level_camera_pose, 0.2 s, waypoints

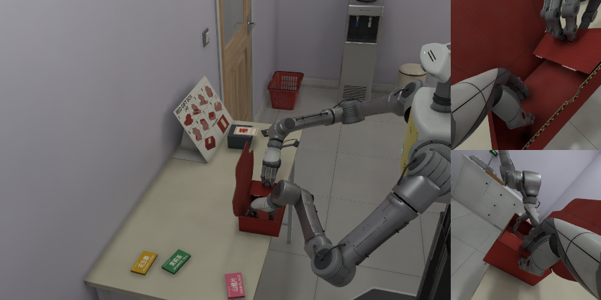R 142 1137 1459, -13 93 -33, -30 -36 -89, 24, tips 16 34 133, 24 72 135, 7 76 135, -12 75 132. L 91 1196 1290, 3 100 3, 86 -1 -51, 37, tips 14 -23 134, 25 -76 135, 6 -77 134, -11 -80 132. Base. Camera 2064, -3 55 83, 100 5 0
R536784615487593467470464411024t500500500i500500500m500500500r500500500 L523799573503600503586499449037t500500500i500500500m500500500r500500500 B500500500

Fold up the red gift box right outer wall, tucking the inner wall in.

R535785614489592462475460412042t498487502i501507501m500502501r500502500 L523803572503600503586499449034t500496500i499499500m500500501
